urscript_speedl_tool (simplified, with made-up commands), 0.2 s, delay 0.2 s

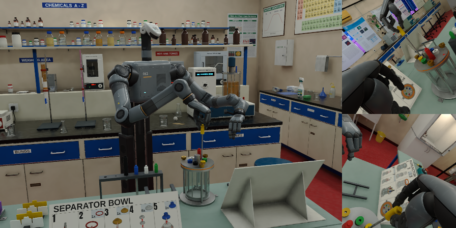R 146 345 1401, 0 100 0, 97 0 -25, 3, tips 17 33 123, 25 59 125, 6 45 63, -14 43 56. L 333 449 1590, -13 94 -32, 33 35 88, 19, tips 16 -22 123, 26 -71 125, 6 -44 74, -13 -41 66. Base. Camera 730, 0 20 98, 100 2 0

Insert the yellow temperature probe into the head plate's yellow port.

right: speedl(in_tool([-0.004, 0.018, 0.011, 0.00, 0.00, 0.00]), a=5)
right: rq_move(255)
right: set_thumb([0.000, 0.000, 0.000])
right: set_index([0.000, 0.000, 0.000])
right: set_middle([0.000, 0.000, 0.000])
right: set_ring([0.000, 0.000, 0.000])
left: speedl(in_tool([0.000, 0.000, 0.000, 0.00, 0.00, 0.00]), a=5)
left: rq_move(205)
left: set_thumb([0.000, 0.000, 0.000])
left: set_index([0.000, 0.000, 0.000])
left: set_middle([0.000, 0.000, 0.000])
left: set_ring([0.000, 0.000, 0.000])
set_base([0.000, 0.000, 0.00])
